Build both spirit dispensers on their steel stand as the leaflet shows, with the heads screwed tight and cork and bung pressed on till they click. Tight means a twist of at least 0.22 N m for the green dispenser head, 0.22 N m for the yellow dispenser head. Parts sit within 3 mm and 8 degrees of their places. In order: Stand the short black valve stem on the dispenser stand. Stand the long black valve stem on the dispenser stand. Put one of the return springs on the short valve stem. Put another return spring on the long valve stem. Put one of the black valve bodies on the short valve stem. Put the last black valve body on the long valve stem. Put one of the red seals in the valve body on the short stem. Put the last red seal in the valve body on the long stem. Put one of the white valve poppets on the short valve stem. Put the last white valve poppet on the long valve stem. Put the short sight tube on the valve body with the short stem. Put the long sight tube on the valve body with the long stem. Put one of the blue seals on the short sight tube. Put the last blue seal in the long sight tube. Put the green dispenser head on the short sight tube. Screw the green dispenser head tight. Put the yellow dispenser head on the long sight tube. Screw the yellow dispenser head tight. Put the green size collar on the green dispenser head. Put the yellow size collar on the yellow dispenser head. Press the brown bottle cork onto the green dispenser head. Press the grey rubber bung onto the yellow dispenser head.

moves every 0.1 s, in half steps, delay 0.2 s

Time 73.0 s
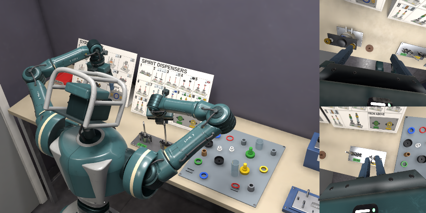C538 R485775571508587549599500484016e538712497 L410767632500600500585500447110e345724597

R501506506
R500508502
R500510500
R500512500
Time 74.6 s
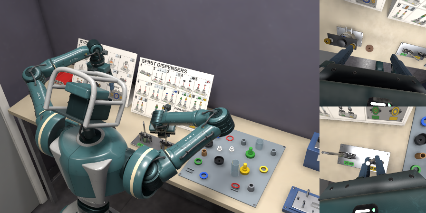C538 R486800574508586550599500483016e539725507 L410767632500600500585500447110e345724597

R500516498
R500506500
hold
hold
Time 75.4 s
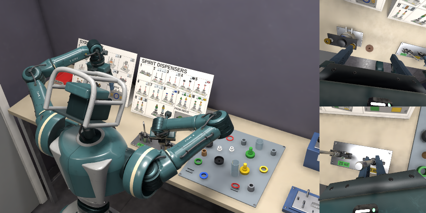C538 R486807574508586550599500483021e539730509 L410767632500600500585500447110e345724597

hold
hold
R499488494
R497474485
R497466465
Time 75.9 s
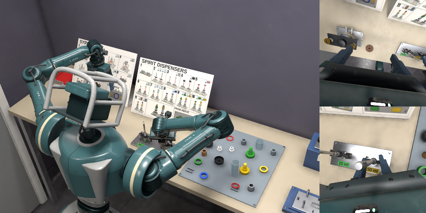C538 R486807574508586550599500483035e539730509 L410767632500600500585500447110e345724597

R504470450500500500505e514474462
R524488452500498500500
R546508464498498500511
R570518485498496500500
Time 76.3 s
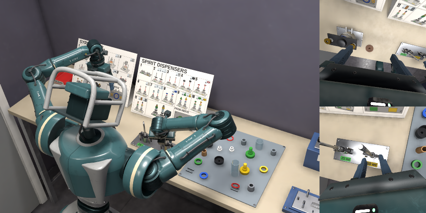C538 R486801567508586550599500483035e541725503 L410767632500600500585500447110e345724597

R588522507500496500506
R597522515500496500500e521514435
R597522517500496500507e518518442
R596520521500496500500e516534450
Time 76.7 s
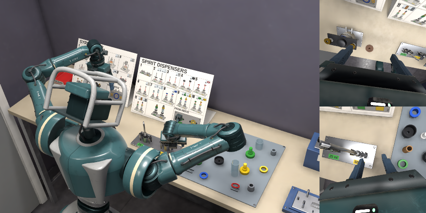C538 R500804563507586550599500486053e547729488 L410767632500600500585500447110e345724597

R595522525500496500500e511538467
R591518532500496500500
R580514536500496500500
R559510530
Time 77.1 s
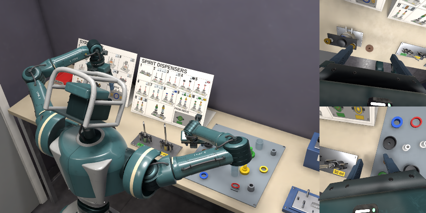C538 R521809568505587550599500489060e551735478 L410767632500600500585500447110e345724597

R536506522500498498500
R518502512
hold
hold
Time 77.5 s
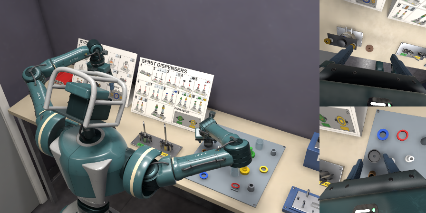C538 R535811574504587550600500491060e551736479 L410767632500600500585500447110e345724597

hold
R499504506
R499510514
R499518514
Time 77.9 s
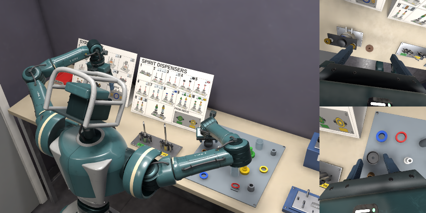C538 R536811575504587550600500492060e551736479 L410767632500600500585500447110e345724597

R500524510
R501522504
R500518500
R500510500
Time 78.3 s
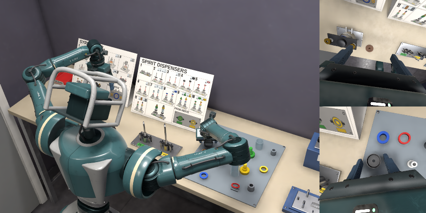C538 R535816578504587550600500491060e550738483 L410767632500600500585500447110e345724597

R500504500
hold
hold
R500500500500500500480
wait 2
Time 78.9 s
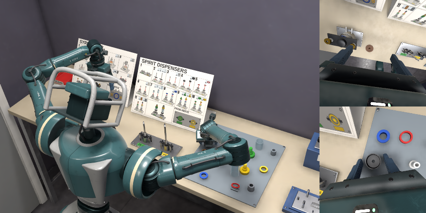C538 R535817578504586550600500492060e550739483 L410767632500600500585500447110e345724597

hold
hold
hold
R500492500500500500496
R498474500
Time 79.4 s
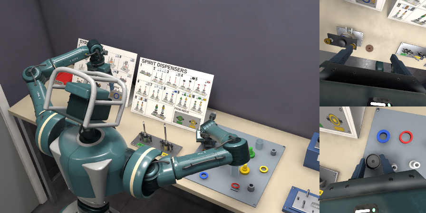C538 R536817578504586550600500492043e550739483 L410767632500600500585500447110e345724597

R489452504e496470501
R475432513e492460509
R460420518498502500500e491464513
R451414523e488462520
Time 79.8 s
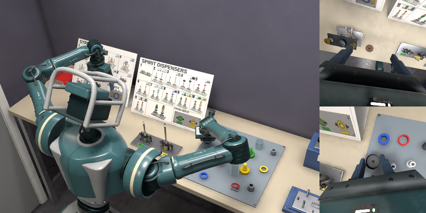C538 R534810578505586550600500491043e550736483 L410767632500600500585500447110e345724597

R446410526500502500500e482454527
R444410526500504500500
R436416524
R424428522500502500500
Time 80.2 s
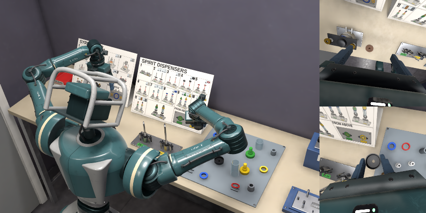C538 R523791583506587550599500490043e547727487 L410767632499600500585500447110e345724597

R413448517500504500500
R402472513e463462552
R393490505502502500500e458466555
R392502499502502500500e457472555
